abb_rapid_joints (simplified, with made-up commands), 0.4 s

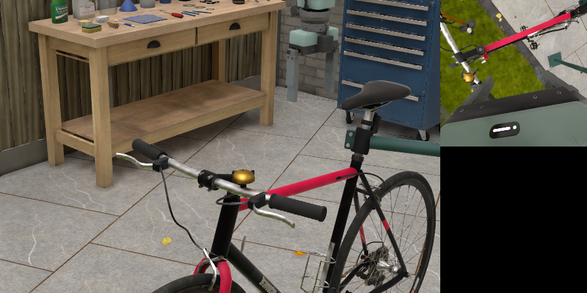R joints -32 35 16 0 -9 -35 6, 778 88 1248, 0 0 -100, 13 99 0, 110. Torso joints 466. Base. Camera 1726 -1244 1736, -63 69 -36, 73 68 1
MoveAbsJ [-32.0,35.3,16.3,0.3,-8.7,-34.9,6.0], v10, fine, tool0;
g_MoveTo 110.0;
Set_torso [466.2];
Set_base [0.0,0.0,0.0];

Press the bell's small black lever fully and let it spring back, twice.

MoveAbsJ [-35.0,33.3,21.9,0.4,-6.8,-32.9,19.1], v300, fine, tool0;
g_MoveTo 70.0;
Set_base [0.1,-0.1,0.0];
